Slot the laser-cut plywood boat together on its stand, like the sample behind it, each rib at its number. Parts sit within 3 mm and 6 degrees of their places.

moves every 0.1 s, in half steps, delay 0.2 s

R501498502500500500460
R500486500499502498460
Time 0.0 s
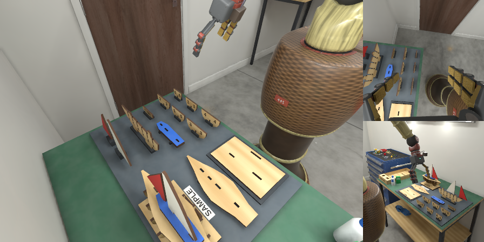C544 R523565409476590537570490570132e607429413

R499468498497506499460
R493454490490520498500
R488450479481538497500
R482458471471550500460
R478470466464552507463
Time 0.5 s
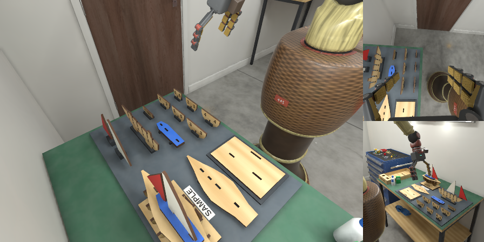C544 R522557407482593533580493560125e608427414

R479480468461550515500
R482486471459546521500
R482490471456542524500
R482492469452540524500
R479494468453540517500
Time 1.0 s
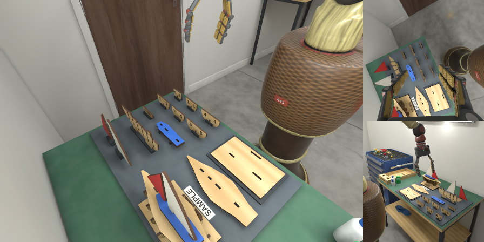C544 R516553398479597507596520519089e612425418

R479496468454542505500
R478498466457546491500
R478498466461548480500
R477498464466550478500
R479498463471554480500
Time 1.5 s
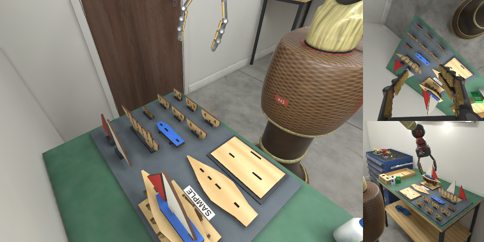C544 R510552389475595480594519471088e610426420

R481498463475558487500
R479498463479560496500
R484502470483552506500
R488508477487540510500
R494508487492524510500
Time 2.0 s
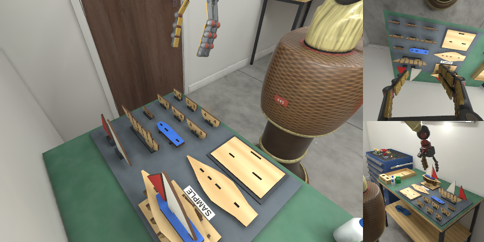C544 R503553379469591473566500425088e606427418

hold
R500498500
hold
hold
hold
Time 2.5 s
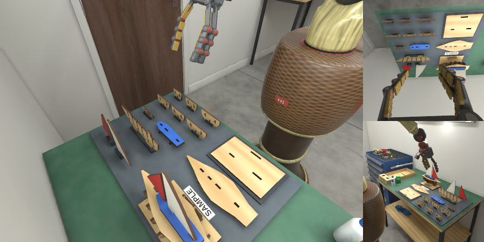C544 R503554378463589473560500420088e606427417

hold
R503494503
hold
hold
hold
hold
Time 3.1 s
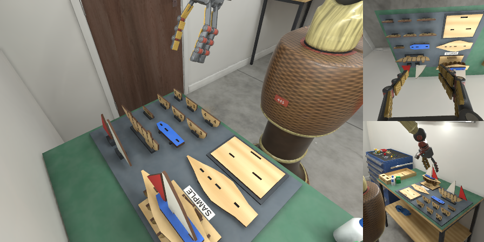C544 R503554378463589473560500420088e607427417

B502496500
B507486500
B514473500
B520461500
B525452500
B528446500
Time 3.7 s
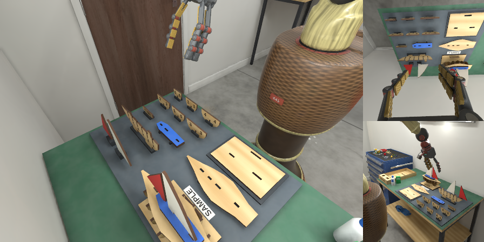C544 R494554383463589473560501420088e597427423

B529445499
B527448499
B523455500
B518465500
B512477500
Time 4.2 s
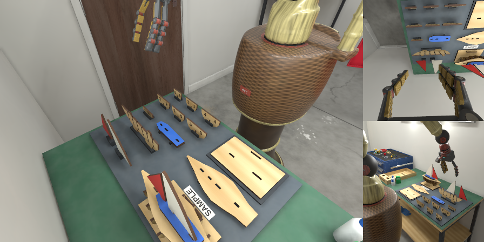C544 R465554401464589472560500420088e572427439

hold
hold
hold
hold
hold
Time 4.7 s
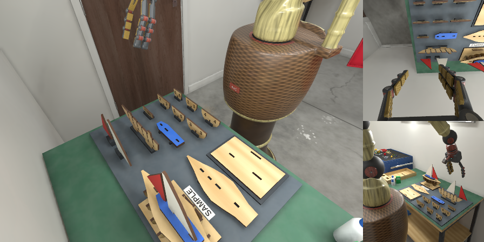C544 R463553402463589473560501420088e567427442

hold
hold
hold
hold
hold
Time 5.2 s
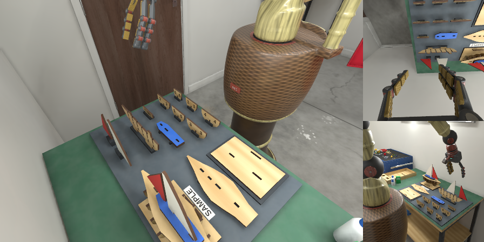C544 R462554403464589473560500420088e566427442

hold
R501500502
R501506502e495510498
R503516501e495522498
R503526501e495532498
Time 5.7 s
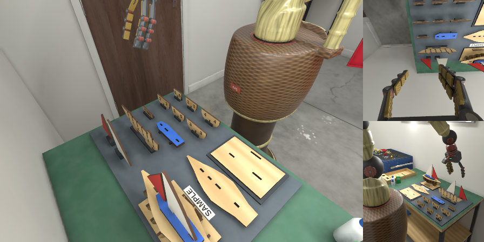C544 R462555403463589473560500420088e566427442

R503534501e495538498
R501542502e492544497
R501550502e489548496
R501548502e490548498
R503544503e493546499
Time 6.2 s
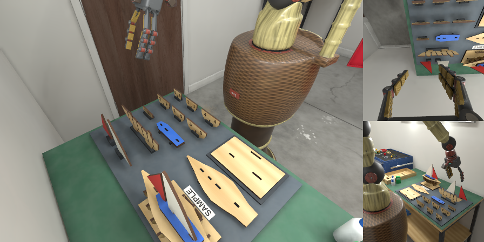C544 R462567402464589473560500420088e565437442

R503540503e495544498
R503540501e495544498
R501536502e495544498
R501538502e495544498
R501538502e495544498
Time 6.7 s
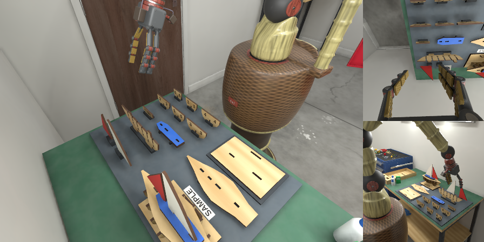C544 R462578403463589473560500420088e565449442

R503542501e495546498
R501538502e495546498
R503540501e495546498
R501538502e495544498
R503542501e493544499
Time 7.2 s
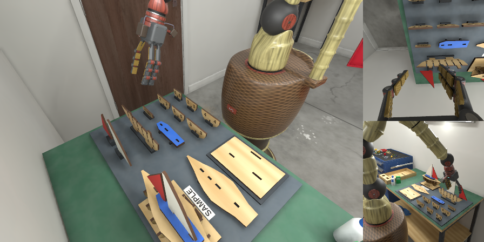C544 R462588403463589473560500420088e565460442

R501538502e495544498
R503540501e495544498
R501536502e497542499
R503538501e495542498
R501536502e495542498
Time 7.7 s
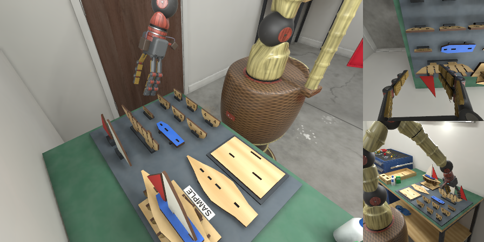C544 R462599403464589473560500420088e565471442

R503540501e493542499
R501538502e495542498
R503538501e495542498
R501534502e497540499
R503536501e495540498
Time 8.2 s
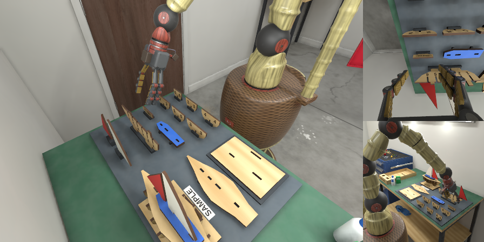C544 R462610403463589473560500420088e565482442

R501534502e495540498
R501528502e497538499
R501518502e503532501
R503508501
hold
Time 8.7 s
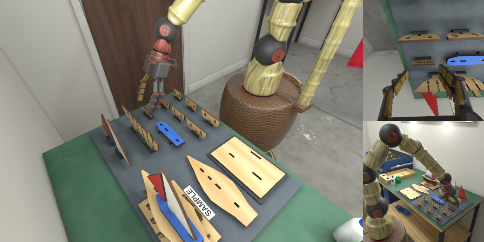C544 R462618403464589473560500420088e566491442

hold
hold
hold
R501500502
R497510499501500497500
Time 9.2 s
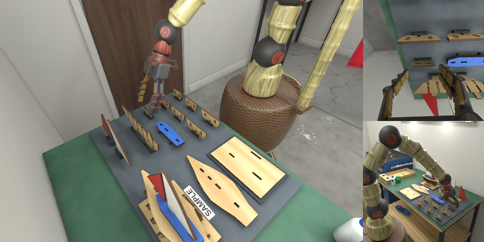C544 R462618403463589473560500420088e566491442

R494522496
R495528498502500495500
R500526500
hold
R503502501
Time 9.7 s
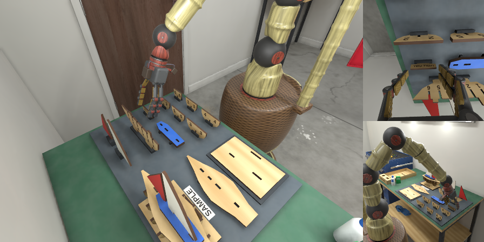C544 R461624402466590474560499420088e561493441

R503496501500500500500
R503498501500500500476
R501498502
hold
hold
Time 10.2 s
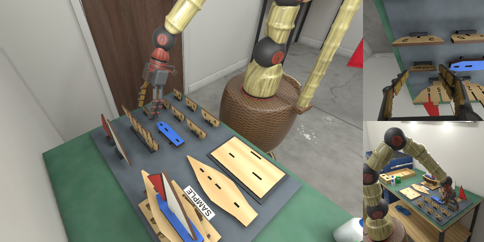C544 R461625402466590474560500420088e561494440

hold
hold
hold
hold
hold
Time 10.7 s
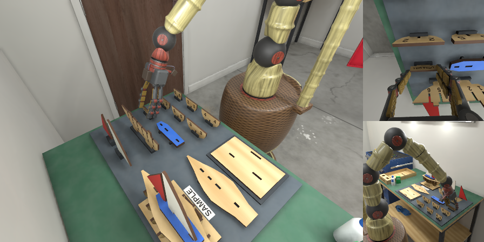C544 R461625402466590474560500420075e561494440

hold
R503478501
R505458498
R521434488
R544426476
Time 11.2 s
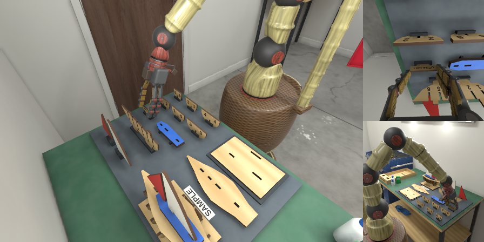C544 R462621402466590474560500420075e563492441

R573442458
R594468445
R602490439
R604496438
R606498437
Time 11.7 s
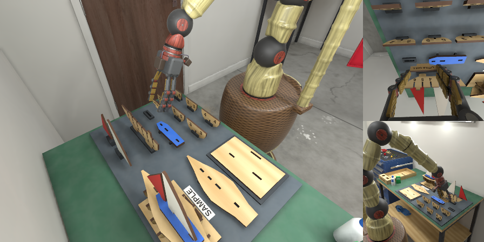C544 R483610389465590475560501420075e581487444

R606498439
R606498439
R606498439
R606498437
R606500439
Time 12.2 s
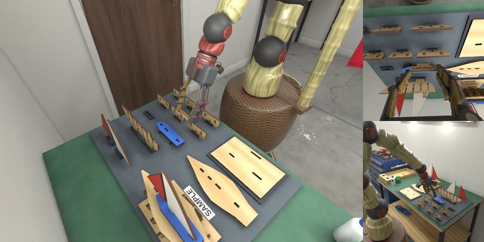C544 R507610375465590475560501420075e593485449

R606500439
R606498439
R608500438
R606500439
R605504440499498498500
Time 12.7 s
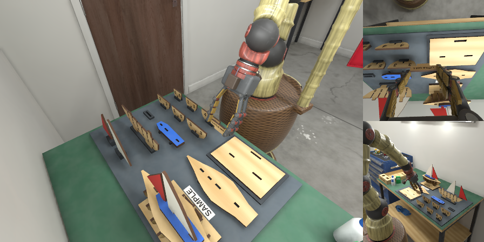C544 R534609359465590475560501420075e595487453

R599508442
R582524454
R559538469
R531540486
R514532496
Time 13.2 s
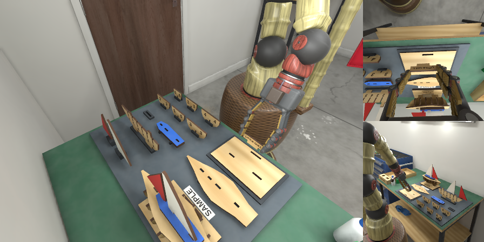C544 R556614345465590475560501420075e592489445

R503516501
hold
hold
hold
hold
hold
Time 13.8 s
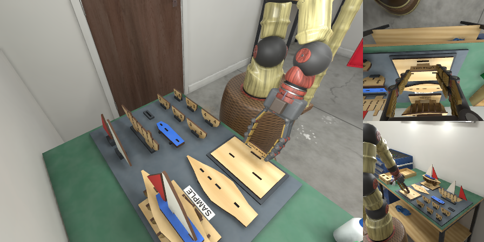C544 R557619344466590474560500420075e592490442

R499498503
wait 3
R502500505
R503504507499500498500
R502506505
R500506504
R501506502
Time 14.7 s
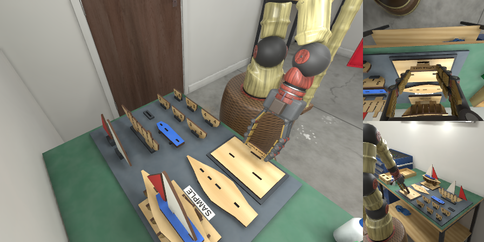C544 R557620345466591474560499420075e592490442

R501506502
R501504502
R501504502
hold
hold
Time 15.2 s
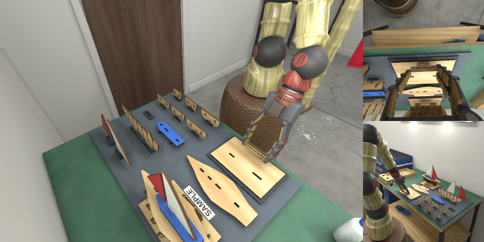C544 R557622345466591474560499420075e592491440

hold
R502504504
R502510504
R502514504
R502510504
hold
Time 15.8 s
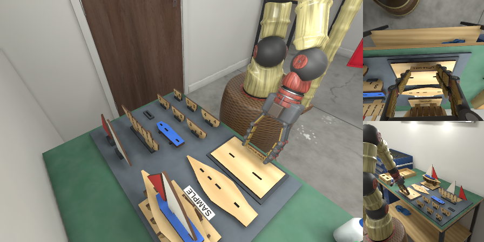C544 R557624345466590474560499420075e592491439

R501496502
hold
hold
R499496503500500500513
hold
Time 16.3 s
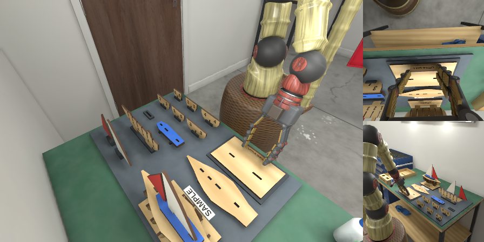C544 R557625345466591474560500420075e592491439

hold
R501496502
hold
hold
hold
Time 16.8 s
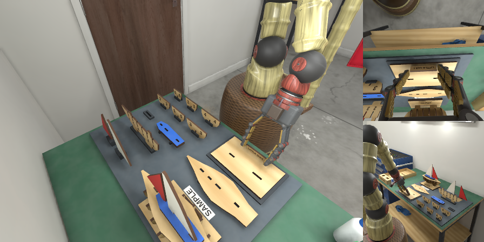C544 R557625345467591474560500420088e592491439

hold
R501478502498500501460
R497454503498498501460
R484424507498492501460
R466410511500486500500
R443418515500476500500
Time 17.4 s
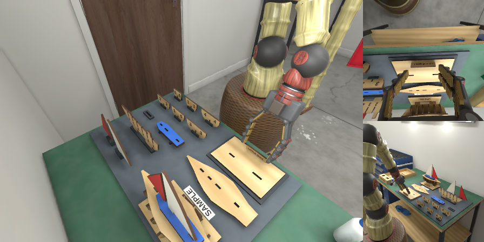C544 R556617345467590472562499422087e592489445

R428438519500468500460
R421456520501466502460
R424472521501466502460
R426482520501466502464
R424488521501466502500
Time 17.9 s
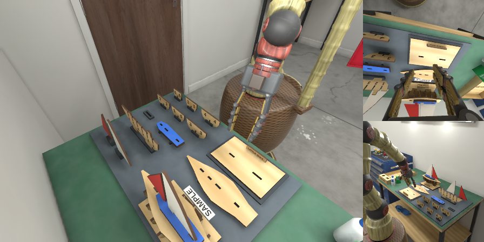C544 R539602349476590464581498441047e595485453

R422492522499464503500
R423496524499464503500
R417498526499462503500e465512465
R403498528501454502500
R389498530501448502500
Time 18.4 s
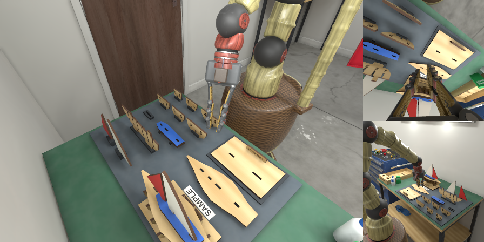C544 R516601355490590457596498474020e590485446

R382496531499444503500
R383500533499444503500
R383498533499444503500
R383498533499446503500
R385498532499446503500
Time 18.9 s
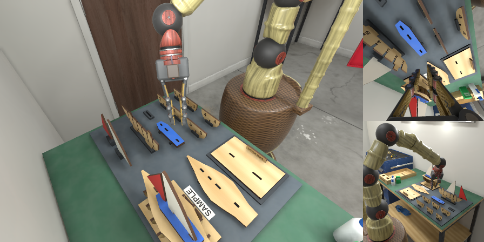C544 R485601363512589457597498523020e564491435

R391500531499450503500
R407502527498456501500
R430510520500466500500
R459516512501478502500
R485518505
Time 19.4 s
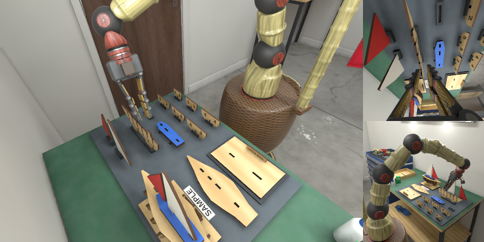C544 R462602370527589463582498557020e536503428

R498510501
R503502501499500503500
hold
hold
hold
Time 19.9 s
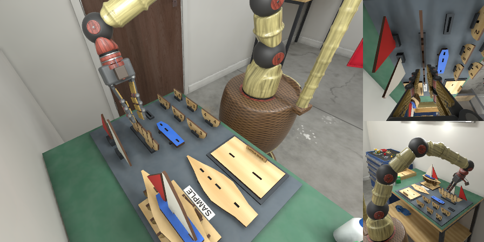C544 R460605370528589464580500561020e533505428

hold
hold
R503496501
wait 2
R506512499
R508528499
R506544499501500502500
R502548499
R503540501
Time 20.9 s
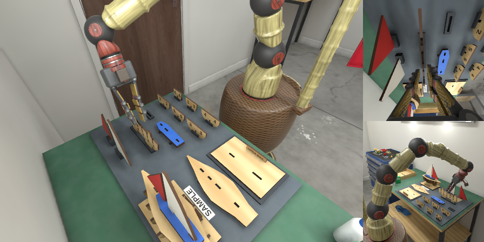C544 R461609370527589464580500560020e532507427

R503526501
R503510501501500502500
R503502501
hold
R501496502500500500480
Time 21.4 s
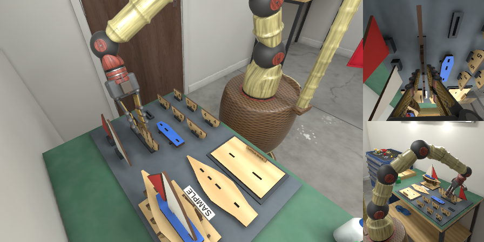C544 R461617369527590465580500561020e531508426

hold
hold
hold
hold
hold
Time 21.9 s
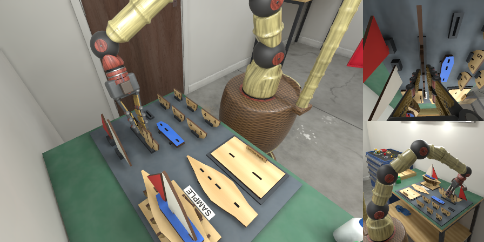C544 R461617370527590465580500561010e531509426

hold
hold
hold
hold
R503478501
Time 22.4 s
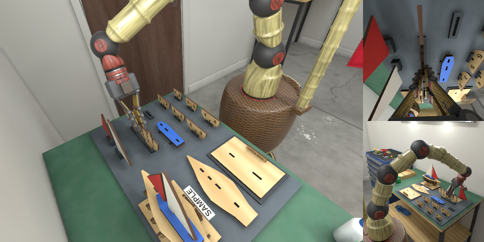C544 R461617369527590465580500561005e531509426

R506460499
R534450489
R568458476
R595472466
R607488461
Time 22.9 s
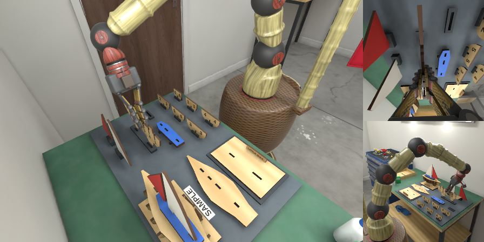C544 R467609367526590465580500560005e538503427

R610496457
R610498457
R611496459
R612496461
R612496461
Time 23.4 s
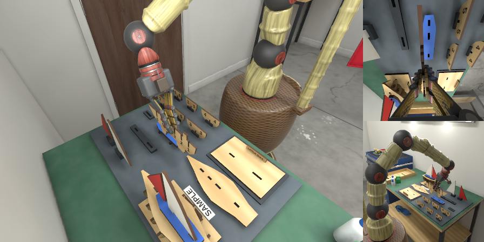C544 R495608356526590465580500560005e556496427

R609496460
R609496460
R609496460
R609496460
R605496461
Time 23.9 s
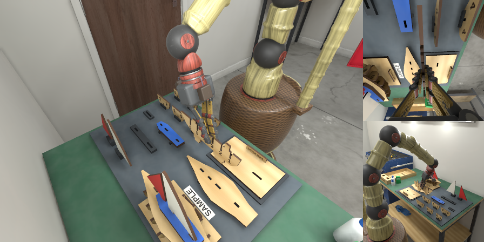C544 R524609345526590465580500560005e571491429

R590498466
R574500474
R545508484
R521514493499500498500
R506510499
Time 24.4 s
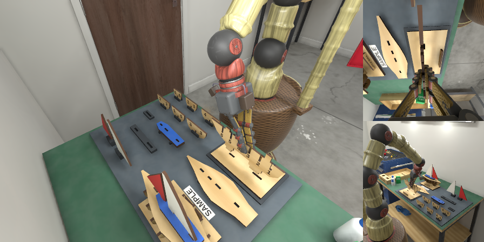C544 R545610336526590465580500560005e579490430

hold
hold
hold
hold
hold
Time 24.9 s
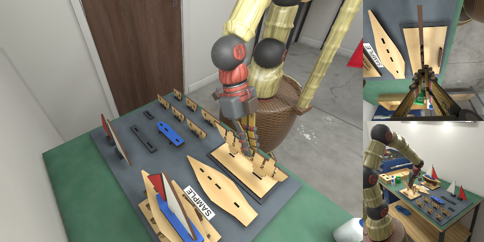C544 R546611336527590465580499560005e579491430

R497496503
R497496503
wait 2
R503500501
R503504501500498500500
R503508501
R501506502
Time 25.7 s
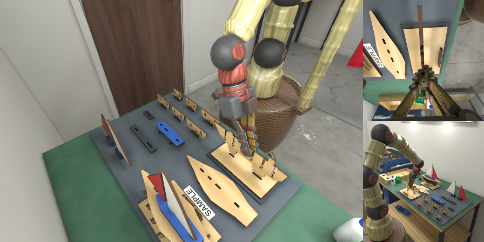C544 R546612336527590465580499561005e578491429

R502506504
R502506504
R501504502
R503502501
hold
